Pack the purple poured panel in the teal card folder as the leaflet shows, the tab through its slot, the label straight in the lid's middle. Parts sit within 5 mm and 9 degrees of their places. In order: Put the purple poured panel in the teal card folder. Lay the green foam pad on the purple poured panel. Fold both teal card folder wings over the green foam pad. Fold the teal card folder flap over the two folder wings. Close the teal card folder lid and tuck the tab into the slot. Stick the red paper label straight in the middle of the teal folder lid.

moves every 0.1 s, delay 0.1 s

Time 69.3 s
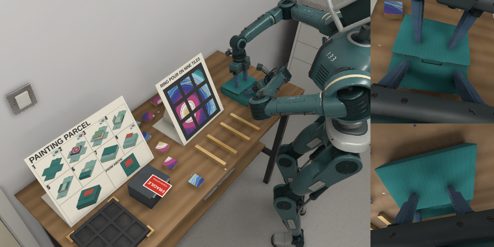C546 R569770587516597485568500574060e621694633 L580773575453575545570501571090e571718486

R501504500
R501504499
R501505499
R501505500
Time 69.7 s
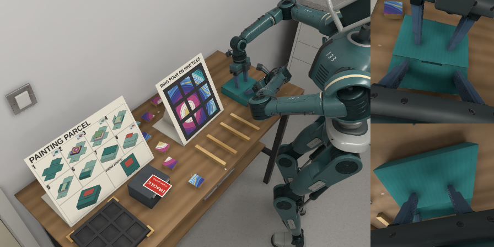C546 R570771586516598485568500574060e621694633 L580773575453575545570502571090e571718486

R501505500
hold
hold
R504491507501500500500
R507477515502500502500e515484511
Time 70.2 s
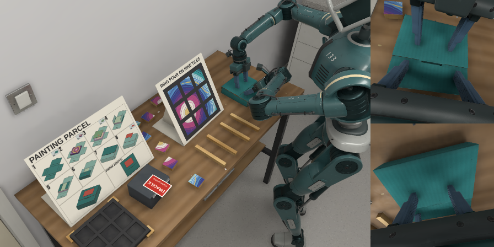C546 R570771587516598485568500574060e621694633 L580773575453575546571501571090e571718486

R509473525505500506500
R512478532508500508500
R514481537509500509500
R513483536508500508500
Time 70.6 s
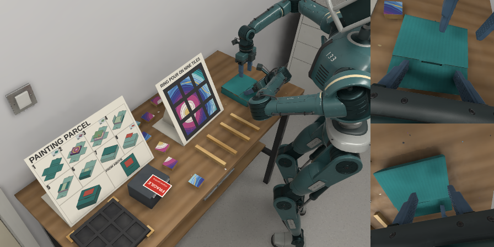C546 R575760598506600494568500574060e631688639 L580773575453575546571501571090e571718486

R508490522505500505500
R502497507
hold
hold
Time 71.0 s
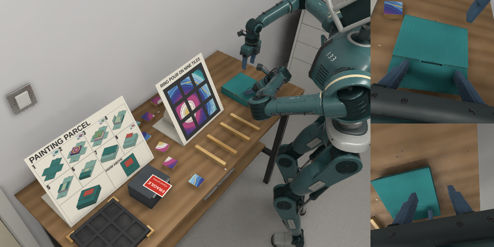C546 R578757606499600500568500574060e641686643 L580773575453575546571501571090e571718486

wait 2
R499501501
hold
R499501501
hold
